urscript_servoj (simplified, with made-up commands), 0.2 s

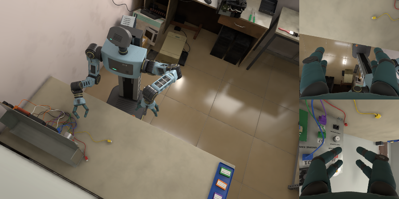R joints 11 -1 2 129 27 -81 -112, 543 -150 223, 79 43 -45, -49 87 -3, 33, tips 18 -24 131, 19 25 131, -19 25 131, -19 -25 131. L joints 153 40 -129 74 -50 110 -65, 454 300 461, 0 0 -100, 0 -100 0, 112, tips 19 66 131, 19 -66 131, -19 -66 131, -19 66 131. Torso joints 644. Base. Camera 1040 372 1730, -46 -5 -89, -27 96 8
right: servoj([0.1919, -0.0105, 0.0335, 2.2491, 0.4643, -1.4197, -1.9461])
right: rq_move(180)
right: set_thumb([0.018, -0.024, 0.131])
right: set_index([0.019, 0.025, 0.131])
right: set_middle([-0.019, 0.025, 0.131])
right: set_ring([-0.019, -0.025, 0.131])
left: servoj([2.6661, 0.6996, -2.2577, 1.2911, -0.8642, 1.9118, -1.1417])
left: rq_move(0)
left: set_thumb([0.019, 0.066, 0.131])
left: set_index([0.019, -0.066, 0.131])
left: set_middle([-0.019, -0.066, 0.131])
left: set_ring([-0.019, 0.066, 0.131])
set_torso([0.644])
set_base([0.000, 0.000, 0.0000])

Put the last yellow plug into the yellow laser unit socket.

right: servoj([0.2871, 0.0007, -0.0841, 2.0139, 0.5920, -1.4264, -2.0979])
right: set_middle([-0.019, 0.025, 0.130])
left: servoj([2.6680, 0.7011, -2.2576, 1.2933, -0.8643, 1.9117, -1.1409])
set_base([0.000, 0.000, -0.0001])
